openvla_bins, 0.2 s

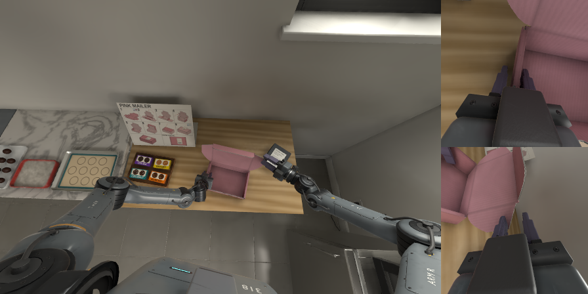R 231 64 791, -70 -50 51, 9 -77 -63, 35. L -80 169 945, 12 -26 96, 97 23 -6, 30. Base. Head 12 69. Camera 974, 0 -36 -93

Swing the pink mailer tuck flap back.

137 129 124 77 127 136 94 128 125 117 129 128 127 96 128 128 128 128 128
